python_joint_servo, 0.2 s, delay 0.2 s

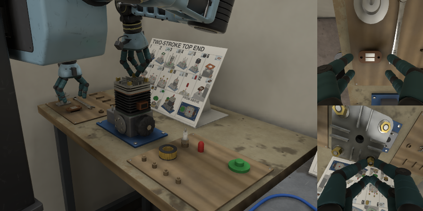R joints 74 7 -84 94 -115 92 167, 426 71 194, 17 4 -98, -14 99 2, 8, tips 19 -11 130, 19 13 131, -19 5 130, -19 -6 130. L joints 90 80 -124 115 -106 58 28, 359 360 63, 0 0 -100, 98 -21 0, 64, tips 18 40 131, 19 -40 131, -19 -40 131, -19 40 131. Torso joints 844. Base. Camera -278 -561 412, 74 57 -34, 61 -79 0
right.servo_j([1.293, 0.117, -1.466, 1.639, -2.012, 1.603, 2.922])
right.gripper.move(0.008)
right.move_thumb(0.019, -0.011, 0.130)
right.move_index(0.019, 0.013, 0.131)
right.move_middle(-0.019, 0.005, 0.130)
right.move_ring(-0.019, -0.006, 0.130)
left.servo_j([1.562, 1.388, -2.173, 2.001, -1.857, 1.021, 0.486])
left.gripper.move(0.064)
left.move_thumb(0.018, 0.040, 0.131)
left.move_index(0.019, -0.040, 0.131)
left.move_middle(-0.019, -0.040, 0.131)
left.move_ring(-0.019, 0.040, 0.131)
torso.move(0.844)
base.move(0.000, 0.000, 0.000)

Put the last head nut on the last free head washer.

right.servo_j([1.303, 0.125, -1.468, 1.642, -1.993, 1.581, 2.797])
right.gripper.move(0.016)
right.move_thumb(0.019, -0.015, 0.131)
right.move_index(0.019, 0.018, 0.132)
right.move_middle(-0.019, 0.010, 0.131)
right.move_ring(-0.019, -0.011, 0.130)
